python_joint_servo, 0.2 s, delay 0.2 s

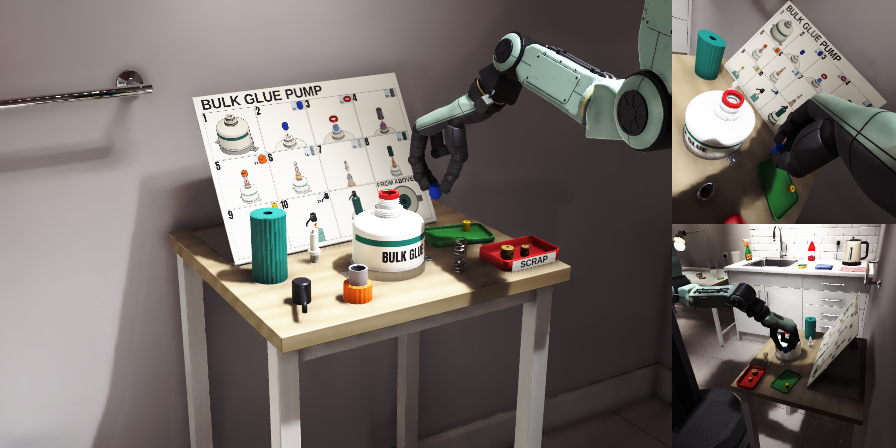R joints 11 0 98 23 -65 -37, 572 -5 126, 6 2 -100, 92 38 6, 13, tips 20 39 148, 31 72 150, 8 70 150, -14 51 68. Torso joints 768. Camera -647 963 607, 80 -50 -34, -53 -85 -1
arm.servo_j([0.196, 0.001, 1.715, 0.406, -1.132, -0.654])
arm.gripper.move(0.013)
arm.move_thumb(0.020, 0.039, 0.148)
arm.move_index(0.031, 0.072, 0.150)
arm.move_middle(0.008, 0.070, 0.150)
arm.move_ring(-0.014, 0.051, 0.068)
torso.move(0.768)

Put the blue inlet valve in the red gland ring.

arm.servo_j([-0.009, -0.034, 1.905, 0.281, -1.226, -0.420])
arm.gripper.move(0.000)
arm.move_thumb(0.021, 0.049, 0.145)
arm.move_index(0.030, 0.067, 0.148)
arm.move_middle(0.008, 0.066, 0.148)
